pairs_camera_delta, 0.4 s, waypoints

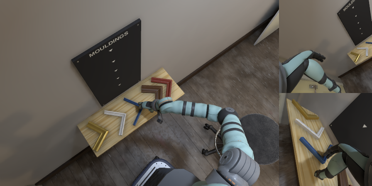R 39 95 1225, 0 33 95, -92 -37 13, 50, tips 13 8 105, 18 70 105, 4 71 105. L -158 342 514, 1 33 95, 75 63 -22, 81, tips 13 10 103, 18 -89 104, 3 -89 105. Base. Camera 1235, 0 -33 -95

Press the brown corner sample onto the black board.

R: position x=+45 y=-49 z=+19 rotation rx=+0.0 ry=-3.7 rz=-11.2 grip=+1 thumb thumb_x=+0 thumb_y=+0 thumb_z=+0 index index_x=+0 index_y=+0 index_z=+0 middle middle_x=+0 middle_y=+0 middle_z=+0 | L: position x=+1 y=+0 z=+0 rotation rx=+0.1 ry=+0.0 rz=+0.0 | base forward=+0 left=+0 turn_left=+0.0
